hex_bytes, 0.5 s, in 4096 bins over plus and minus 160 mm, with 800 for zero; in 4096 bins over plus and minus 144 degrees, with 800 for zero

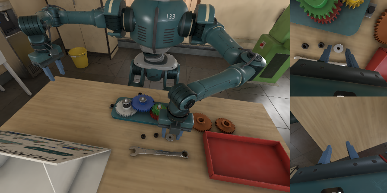R -387 382 525, 0 100 1, -40 1 -92, 46. L 112 480 286, 0 100 1, 99 0 -16, 44. Base. Camera 502, 2 69 72, 100 -3 0

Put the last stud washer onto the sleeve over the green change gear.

8008008008008008009537FC7FE85C801802800C75800800800
